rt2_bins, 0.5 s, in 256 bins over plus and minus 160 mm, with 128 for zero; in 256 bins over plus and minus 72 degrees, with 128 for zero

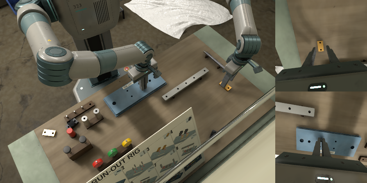R 457 86 51, 0 0 -100, 16 -99 0, 7. L 626 456 59, 0 -1 -100, 24 -97 0, 46. Base. Camera 959 -162 977, -46 20 -87, 45 89 -4

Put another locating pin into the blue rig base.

0 128 128 135 128 128 128 210 128 128 128 128 128 128 164 128 128 128
